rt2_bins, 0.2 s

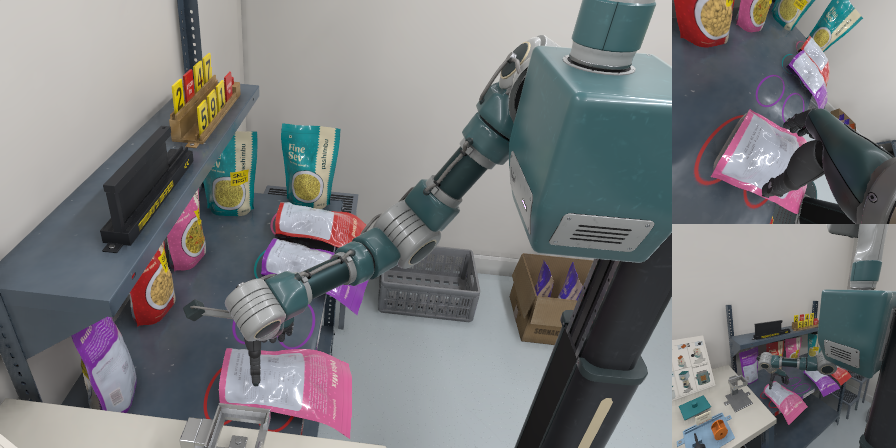R 474 -15 103, -1 6 -100, 2 -100 -6, 94, tips 15 -7 124, 21 101 125, 4 101 125, -13 102 121, -28 101 104. Base. Camera 316 654 850, 5 -83 -55, -99 -9 5

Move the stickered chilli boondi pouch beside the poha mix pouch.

0 131 116 142 126 129 153 0 128 121 125 129 135 125 128 135 126 128 135 126 129 131 125 128 128 128
